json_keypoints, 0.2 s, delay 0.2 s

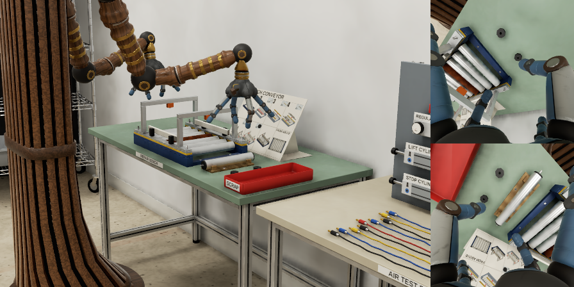R 628 -346 1003, 0 0 -100, 16 99 0, 86, tips 0 -59 179, 146 0 157, 0 47 179, -146 0 158. L 627 386 1011, 0 -28 -96, -13 95 -27, 87, tips 0 59 179, 146 0 158, 0 -47 179, -146 0 157. Base. Camera -933 -2466 1568, 54 80 -24, 83 -56 0
{"right": {"points": [628.3, -346.4, 1122.7, 619.2, -398.8, 1002.8, 636.4, -294.0, 1002.7], "thumb": [0.0, -59.1, 179.2], "index": [145.7, -0.3, 157.5], "middle": [0.3, 46.6, 179.0], "ring": [-145.9, -0.1, 157.7]}, "left": {"points": [627.4, 419.1, 1126.4, 620.3, 436.6, 996.5, 634.2, 335.0, 1025.8], "thumb": [0.0, 59.3, 179.2], "index": [146.1, -0.1, 157.5], "middle": [0.1, -46.9, 179.4], "ring": [-145.7, -0.1, 157.5]}, "base": [0.0, 0.0, 0.000]}

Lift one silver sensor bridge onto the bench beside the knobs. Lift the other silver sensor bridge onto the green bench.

{"right": {"points": [614.3, -316.2, 1154.0, 611.7, -358.4, 1034.0, 617.0, -274.1, 1034.0], "thumb": [0.0, -47.0, 178.2], "index": [145.7, -0.3, 157.4], "middle": [0.3, 39.3, 177.5], "ring": [-146.2, -0.1, 157.4]}, "left": {"points": [612.2, 400.3, 1158.8, 611.0, 413.3, 1032.2, 613.9, 330.9, 1052.1], "thumb": [0.0, 44.1, 176.7], "index": [144.6, -0.1, 159.1], "middle": [0.1, -31.5, 174.8], "ring": [-143.3, -0.1, 160.0]}, "base": [-0.1, 0.0, 0.000]}
